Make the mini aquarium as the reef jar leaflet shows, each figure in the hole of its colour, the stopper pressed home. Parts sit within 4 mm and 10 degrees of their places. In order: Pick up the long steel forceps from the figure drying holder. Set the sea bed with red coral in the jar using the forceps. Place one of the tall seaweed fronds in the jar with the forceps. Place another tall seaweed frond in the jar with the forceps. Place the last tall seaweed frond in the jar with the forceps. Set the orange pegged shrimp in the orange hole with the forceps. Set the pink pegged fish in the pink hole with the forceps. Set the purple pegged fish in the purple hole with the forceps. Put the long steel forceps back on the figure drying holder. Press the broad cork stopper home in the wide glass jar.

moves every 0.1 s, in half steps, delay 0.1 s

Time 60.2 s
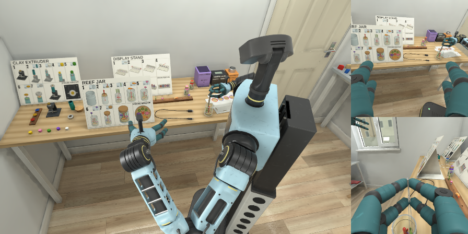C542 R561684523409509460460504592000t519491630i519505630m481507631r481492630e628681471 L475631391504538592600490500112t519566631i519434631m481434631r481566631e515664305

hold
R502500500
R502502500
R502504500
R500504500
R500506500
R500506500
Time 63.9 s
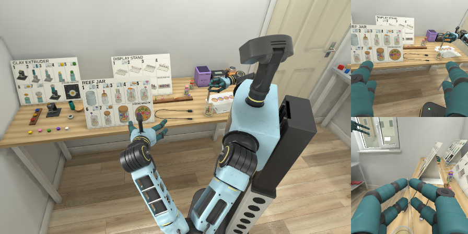C542 R558673525410510458458504591001t519490631i519507630m481509631r481490631e629680475 L475631390504538592600490500112t519566631i519434631m481434631r481566631e515664305

R372468549500492500500
R361482544
R356492539500498500500
R352498536e426490575
R351502534
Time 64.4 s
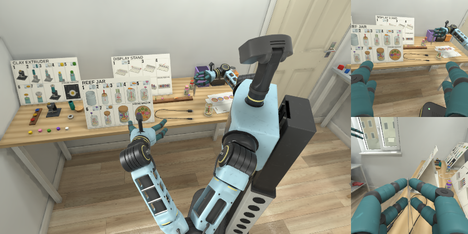C542 R533668534412509453453504588001t519490631i519506631m481509631r481490631e618679492 L475631391504538592600490500112t519566631i519434631m481434631r481566631e515664305

R351504532500504500500
R351506532500506500500
R352506530
R352508530502508498500m500499500
R352510530
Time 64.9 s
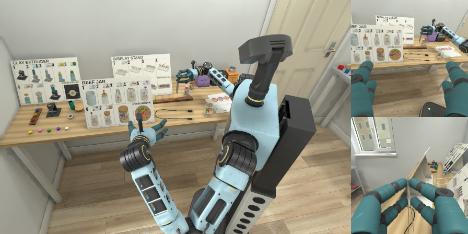C542 R505669540412508453453505588001t519490631i519506631m481509631r481490631e601677505 L475631391504538592600490500112t519566631i519434631m481434631r481566631e515664305

R352512530502508498500
R352514528502508498500m500498499
R365524523502510498500
R382536518502512500500
R417548510
